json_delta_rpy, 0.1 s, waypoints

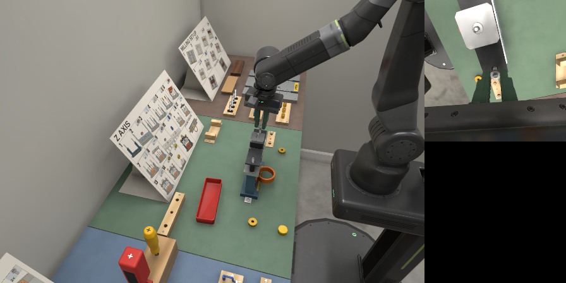R 443 -36 204, 0 -1 -100, 98 -18 0, 14. Base. Camera 388 728 811, 21 -71 -67, -96 -27 -2

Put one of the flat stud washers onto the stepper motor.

{"arm": {"position": {"x": 0.5, "y": -0.5, "z": -16.4}, "rotation": {"roll": 0.5, "pitch": -0.2, "yaw": -0.5}, "grip": 0.00}, "base": {"forward": 0.0, "left": -0.5, "turn_left": 0.0}}
